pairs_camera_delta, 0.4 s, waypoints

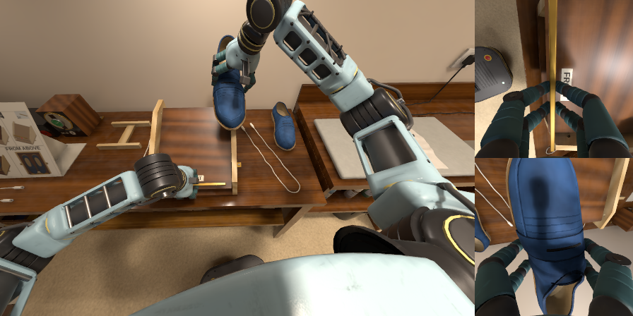R -22 -237 483, -36 17 92, -93 -7 -36, 81, tips 19 -50 132, 19 47 131, -19 49 132, -19 -44 131. L -153 86 516, -1 24 97, -2 -97 24, 0, tips 19 5 129, 19 -8 130, -19 -8 130, -19 5 130. Base. Camera 591, 0 -60 -80

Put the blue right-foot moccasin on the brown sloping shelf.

R: position x=+0 y=+0 z=-2 rotation rx=+0.0 ry=-0.1 rz=+0.1 grip=-14 thumb thumb_x=+0 thumb_y=+40 thumb_z=-6 index index_x=-1 index_y=-60 index_z=-22 middle middle_x=-1 middle_y=-60 middle_z=-20 ring ring_x=-1 ring_y=+58 ring_z=-23 | L: position x=-2 y=+1 z=+0 rotation rx=-0.4 ry=+0.4 rz=+0.2 thumb thumb_x=-2 thumb_y=-26 thumb_z=-17 index index_x=+1 index_y=+43 index_z=-39 middle middle_x=+1 middle_y=+44 middle_z=-43 ring ring_x=+1 ring_y=-44 ring_z=-46 | base forward=+0 left=+0 turn_left=+0.0
